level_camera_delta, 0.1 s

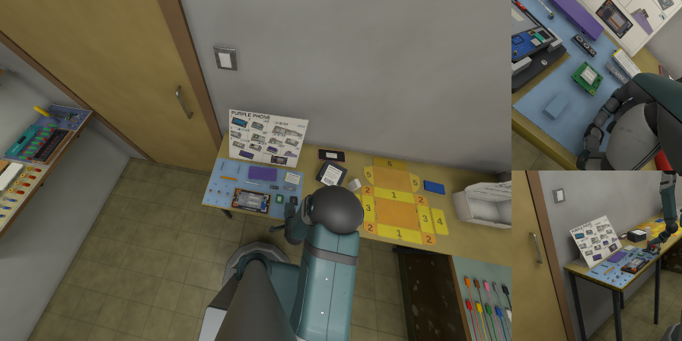R 157 902 156, 0 100 0, 20 0 98, 6, tips 18 31 107, 18 60 109, 6 43 74. Base. Head 100 66. Camera 908, 0 91 41, 100 0 0

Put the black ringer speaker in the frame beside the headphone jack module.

R500500500500500500498t500501498i500499498m500500497 B500500500 E499500
